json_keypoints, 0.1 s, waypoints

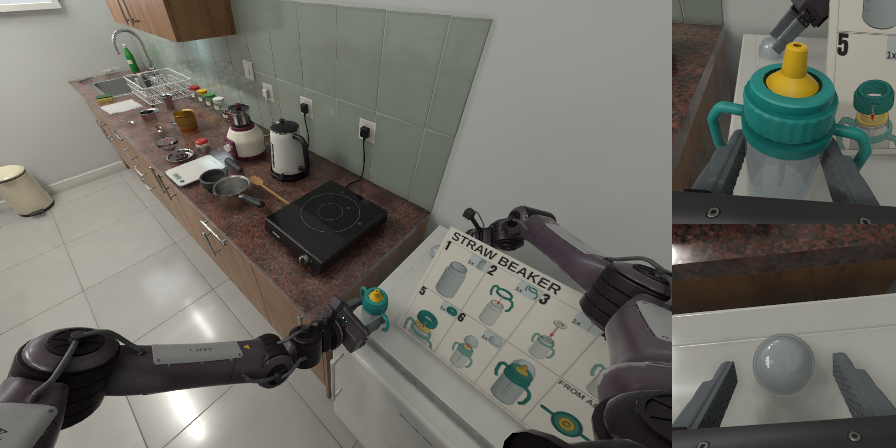R 601 -518 36, 54 31 -79, 50 -87 0, 78. L 452 -210 66, 35 -87 -33, -93 -38 1, 59. Base. Camera 137 -26 698, 70 -20 -69, -27 -96 0
{"right": {"points": [536.2, -555.2, 130.5, 576.3, -475.8, 36.2, 624.9, -561.2, 36.1]}, "left": {"points": [410.0, -104.8, 106.2, 415.6, -224.5, 66.4, 488.7, -194.9, 65.7]}, "base": [0.0, 0.0, 0.000]}

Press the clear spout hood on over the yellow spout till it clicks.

{"right": {"points": [546.5, -551.3, 113.0, 595.8, -489.2, 18.4, 624.8, -539.7, 18.2]}, "left": {"points": [409.8, -105.3, 106.6, 419.6, -223.1, 66.1, 484.0, -197.1, 65.7]}, "base": [0.0, -0.3, 0.001]}
